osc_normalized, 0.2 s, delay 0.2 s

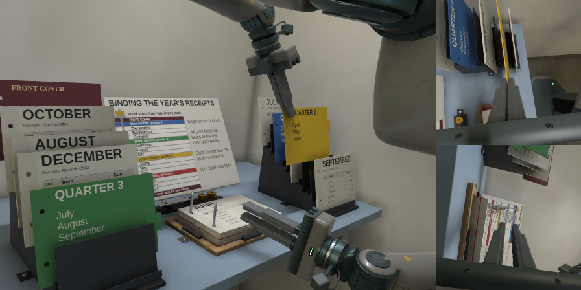R 378 87 84, 92 37 16, -16 -2 99, 14. L 511 -127 277, -15 -44 -89, -96 -14 23, 1. Base. Camera -177 580 383, 80 -57 -21, -56 -82 10

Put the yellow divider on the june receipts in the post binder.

[-0.022, 0.009, 0.158, 0.027, -0.234, 0.002, 0.79, -0.031, 0.282, 0.045, 0.005, 0.010, 0.006, 1.00, 0.000, 0.000, 0.000]
